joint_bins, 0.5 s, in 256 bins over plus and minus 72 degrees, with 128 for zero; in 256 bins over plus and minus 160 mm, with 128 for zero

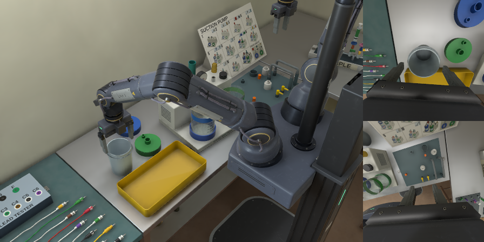R joints -3 0 -21 102 -20 73 -3, 350 -382 325, 0 0 -100, -17 -98 0, 46. L joints 45 36 24 85 -38 58 -11, 466 455 143, 0 0 -100, -8 -100 0, 103. Torso joints 580. Base. Camera -383 999 1121, 52 -54 -66, -72 -70 0

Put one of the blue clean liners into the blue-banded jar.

128 128 128 128 128 128 128 107 128 128 128 128 128 128 128 238 128 128 128 128
